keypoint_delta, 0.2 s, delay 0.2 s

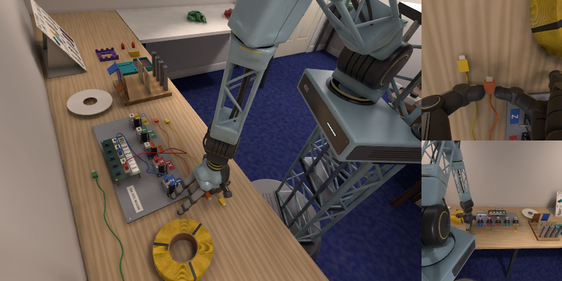R 73 732 432, -6 100 -2, -90 -7 -44, 14, tips 0 -23 157, 30 108 170, 0 14 160, -30 111 167. Base. Camera 762, 9 72 69, 99 -12 0

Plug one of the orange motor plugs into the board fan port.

R524434574489499494516501502t500504499i500495503m500495498r500487507 B500500500
